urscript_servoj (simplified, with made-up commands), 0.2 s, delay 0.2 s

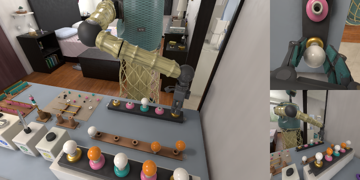R joints 87 7 71 89 88 70 -159, 676 196 83, -1 1 -100, -88 47 1, 54. Torso joints 788. Camera 1251 -50 656, -79 0 -61, 1 100 -1
servoj([1.5220, 0.1223, 1.2317, 1.5604, 1.5320, 1.2152, -2.7744])
rq_move(132)
set_torso([0.788])

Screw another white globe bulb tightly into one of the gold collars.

servoj([1.5224, 0.1240, 1.2328, 1.5613, 1.5334, 1.2153, -2.7025])
rq_move(171)
